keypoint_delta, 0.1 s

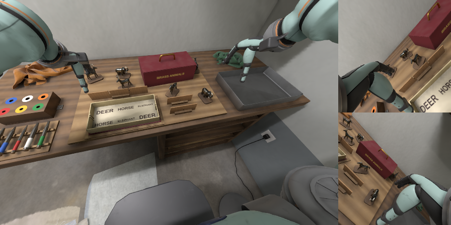R 223 211 327, 0 100 0, -24 0 97, 81, tips 13 -10 103, 18 89 104, 3 90 105. L -264 267 312, 0 100 -1, 24 -1 -97, 81, tips 13 10 103, 18 -89 104, 3 -89 105. Base. Camera 429, 4 82 57, 100 -5 0

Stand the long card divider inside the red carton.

R500500500499500500499501500 L500512500500499499500499499 B500500500
